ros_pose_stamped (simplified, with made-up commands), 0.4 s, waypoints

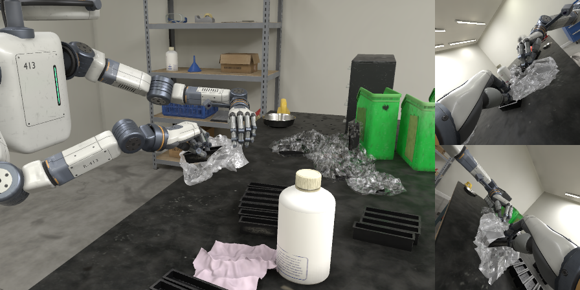R 484 119 112, 33 53 -78, 33 71 62, 0, tips 5 51 122, 23 55 124, 8 65 127, -10 43 56, -22 42 51. L 539 250 109, 23 -56 -80, -30 74 -61, 0, tips 15 -48 124, 22 -58 128, 4 -44 123, -12 -47 122, -28 -49 110. Camera 890 -741 425, -37 88 -29, 92 38 -1
right_pose: {position: {x: 0.4843, y: 0.1195, z: 0.1118}, orientation: {x: 0.215, y: 0.919, z: 0.314, w: 0.104}}
right_gripper: {position: 0.0000}
right_thumb: {thumb_x: 0.0047, thumb_y: 0.0512, thumb_z: 0.1219}
right_index: {index_x: 0.0234, index_y: 0.0549, index_z: 0.1238}
right_middle: {middle_x: 0.0076, middle_y: 0.0646, middle_z: 0.1274}
right_ring: {ring_x: -0.0098, ring_y: 0.0430, ring_z: 0.0557}
right_little: {little_x: -0.0216, little_y: 0.0417, little_z: 0.0512}
left_pose: {position: {x: 0.5389, y: 0.2502, z: 0.1086}, orientation: {x: -0.183, y: 0.930, z: -0.313, w: 0.063}}
left_gripper: {position: 0.0000}
left_thumb: {thumb_x: 0.0149, thumb_y: -0.0476, thumb_z: 0.1244}
left_index: {index_x: 0.0217, index_y: -0.0584, index_z: 0.1275}
left_middle: {middle_x: 0.0043, middle_y: -0.0439, middle_z: 0.1234}
left_ring: {ring_x: -0.0124, ring_y: -0.0469, ring_z: 0.1217}
left_little: {little_x: -0.0278, little_y: -0.0490, little_z: 0.1095}

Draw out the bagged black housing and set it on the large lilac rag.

right_pose: {position: {x: 0.4821, y: 0.1003, z: 0.1447}, orientation: {x: 0.215, y: 0.919, z: 0.314, w: 0.104}}
right_gripper: {position: 0.0001}
right_thumb: {thumb_x: 0.0143, thumb_y: 0.0646, thumb_z: 0.1170}
right_index: {index_x: 0.0226, index_y: 0.0512, index_z: 0.1227}
right_middle: {middle_x: 0.0056, middle_y: 0.0526, middle_z: 0.1224}
right_ring: {ring_x: -0.0099, ring_y: 0.0433, ring_z: 0.0553}
right_little: {little_x: -0.0212, little_y: 0.0417, little_z: 0.0513}
left_pose: {position: {x: 0.5375, y: 0.2541, z: 0.1413}, orientation: {x: -0.183, y: 0.929, z: -0.314, w: 0.064}}
left_thumb: {thumb_x: 0.0179, thumb_y: -0.0732, thumb_z: 0.1126}
left_index: {index_x: 0.0194, index_y: -0.0375, index_z: 0.1194}
left_middle: {middle_x: 0.0048, middle_y: -0.0406, middle_z: 0.1217}
left_ring: {ring_x: -0.0124, ring_y: -0.0476, ring_z: 0.1217}
left_little: {little_x: -0.0277, little_y: -0.0494, little_z: 0.1095}
